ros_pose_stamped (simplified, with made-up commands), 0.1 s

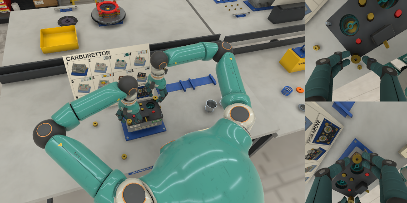R 432 -135 139, 0 0 -100, -93 -38 0, 28, tips 0 -23 145, 12 22 147, -12 22 147. L 391 39 133, 0 2 -100, -85 -53 -1, 28, tips 0 23 146, 12 -22 147, -12 -22 147. Base. Camera -35 287 932, 45 -40 -80, -60 -80 6
right_pose: {position: {x: 0.4318, y: -0.1355, z: 0.1386}, orientation: {x: -0.830, y: 0.558, z: -0.002, w: 0.002}}
right_gripper: {position: 0.0278}
right_thumb: {thumb_x: 0.0000, thumb_y: -0.0232, thumb_z: 0.1454}
right_index: {index_x: 0.0115, index_y: 0.0219, index_z: 0.1467}
right_middle: {middle_x: -0.0115, middle_y: 0.0217, middle_z: 0.1466}
left_pose: {position: {x: 0.3911, y: 0.0393, z: 0.1329}, orientation: {x: -0.875, y: 0.485, z: 0.006, w: 0.006}}
left_gripper: {position: 0.0280}
left_thumb: {thumb_x: 0.0000, thumb_y: 0.0232, thumb_z: 0.1456}
left_index: {index_x: 0.0115, index_y: -0.0220, index_z: 0.1467}
left_middle: {middle_x: -0.0115, middle_y: -0.0218, middle_z: 0.1470}
base: {forward: 0.0000, left: 0.0000, turn_left: 0.000}

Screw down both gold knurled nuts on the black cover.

right_pose: {position: {x: 0.4309, y: -0.1348, z: 0.1385}, orientation: {x: -0.942, y: 0.336, z: -0.001, w: 0.002}}
right_gripper: {position: 0.0281}
right_thumb: {thumb_x: 0.0000, thumb_y: -0.0226, thumb_z: 0.1452}
right_middle: {middle_x: -0.0115, middle_y: 0.0216, middle_z: 0.1468}
left_pose: {position: {x: 0.3910, y: 0.0385, z: 0.1325}, orientation: {x: -0.967, y: 0.253, z: 0.004, w: 0.005}}
left_gripper: {position: 0.0278}
left_thumb: {thumb_x: 0.0000, thumb_y: 0.0231, thumb_z: 0.1456}
left_index: {index_x: 0.0115, index_y: -0.0226, index_z: 0.1467}
left_middle: {middle_x: -0.0115, middle_y: -0.0217, middle_z: 0.1470}
